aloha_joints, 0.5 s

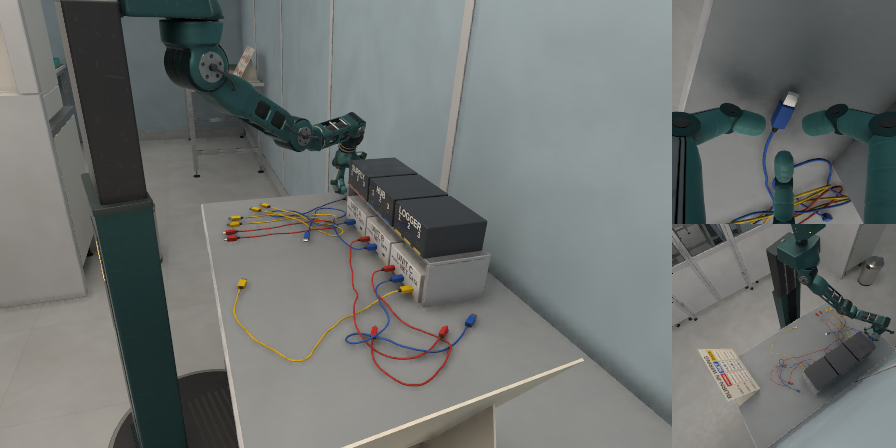R joints -17 50 44 24 -79 119, 607 184 25, -5 -20 -98, -23 -95 21, 37, tips 0 -27 137, 23 13 137, -23 13 136. Torso joints 663. Base. Camera -208 -1034 596, 48 76 -42, 85 -52 3
[-0.303, 0.866, 0.770, 0.424, -1.385, 2.081, 0.25, 0.000, -0.027, 0.137, 0.023, 0.013, 0.137, -0.023, 0.013, 0.136, 0.663, 0.000, 0.000, 0.000]

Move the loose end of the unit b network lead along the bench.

[-0.304, 0.866, 0.854, 0.417, -1.463, 2.116, 0.24, 0.000, -0.026, 0.137, 0.023, 0.013, 0.137, -0.024, 0.014, 0.136, 0.663, 0.000, 0.000, 0.001]
